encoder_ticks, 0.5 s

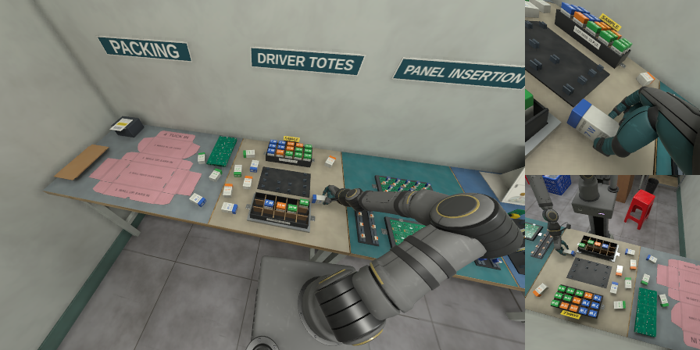R joints 61 51 42 119 -3 -7 -29, 483 -67 30, 1 26 -97, 100 -4 0, 21, tips 12 16 104, 13 63 105, 6 36 62. Torso joints 540. Base. Camera 15 167 752, 62 7 -78, 12 -99 0
2738,2631,2521,3397,2018,1974,1720,21,12,16,104,13,63,105,6,36,62,540,0,0,2048

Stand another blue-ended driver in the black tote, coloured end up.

2354,2432,2295,3468,2299,1884,1667,23,12,15,104,13,63,105,6,36,62,539,0,0,2048
